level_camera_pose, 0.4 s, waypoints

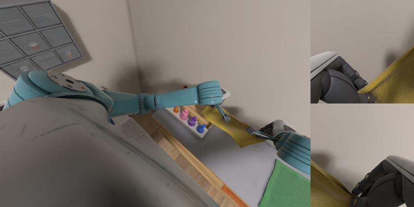R 434 417 143, 17 98 14, 77 -22 60, 2, tips 15 35 125, 22 52 126, 4 51 126. L 292 415 289, 17 98 13, -77 22 -59, 0, tips 15 -35 125, 20 -51 126, 4 -50 126. Base. Camera 582, 0 82 58, 100 0 0
R609604286517598514577478560002t500500500i500500500m500500500 L573604322517598513423522441000t500500500i500500500m500500500 B500500500

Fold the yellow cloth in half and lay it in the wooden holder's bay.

R604604290516598514575478562000t501517494i498489496m501495498 L569604327517598513423522441000t501484495i499512496m500505497
